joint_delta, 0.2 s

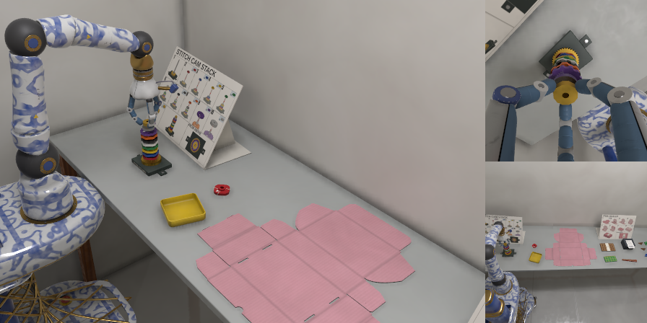R joints -11 0 -9 111 0 69 163, 411 15 945, 0 0 -100, -94 -34 0, 29, tips 0 -23 146, 19 11 147, -20 10 146. Torso joints 384. Base. Camera -244 -1294 1719, 52 66 -54, 79 -61 2

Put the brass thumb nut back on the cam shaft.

R502502503498500499253503t500498500i502501500m498502500 B500500500
